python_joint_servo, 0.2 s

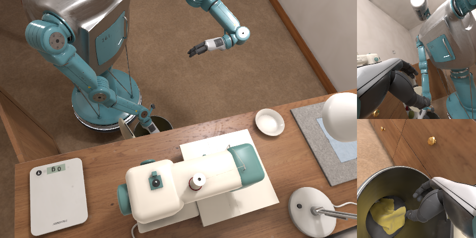R joints 32 -4 -45 29 -33 -32 94, 445 -104 338, -11 10 -99, 93 -34 -14, 39, tips 15 20 125, 21 74 125, 4 74 125. L joints 88 31 -85 46 -31 109 92, 494 190 808, -59 -32 -74, 25 80 -54, 70, tips 15 -4 124, 21 -89 125, 4 -89 125. Torso joints 152. Camera 722 -556 1653, -13 42 -90, 87 48 10
right.servo_j([0.559, -0.070, -0.787, 0.510, -0.577, -0.564, 1.634])
right.gripper.move(0.039)
right.move_thumb(0.015, 0.020, 0.125)
right.move_index(0.021, 0.074, 0.125)
right.move_middle(0.004, 0.074, 0.125)
left.servo_j([1.529, 0.541, -1.478, 0.802, -0.538, 1.910, 1.614])
left.gripper.move(0.070)
left.move_thumb(0.015, -0.004, 0.124)
left.move_index(0.021, -0.089, 0.125)
left.move_middle(0.004, -0.089, 0.125)
torso.move(0.152)

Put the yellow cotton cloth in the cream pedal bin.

right.servo_j([0.558, -0.072, -0.786, 0.516, -0.571, -0.575, 1.623])
right.gripper.move(0.041)
right.move_thumb(0.015, 0.019, 0.125)
right.move_index(0.021, 0.075, 0.126)
right.move_middle(0.004, 0.075, 0.125)
left.move_thumb(0.015, -0.005, 0.124)
left.move_index(0.021, -0.090, 0.125)
left.move_middle(0.004, -0.090, 0.125)
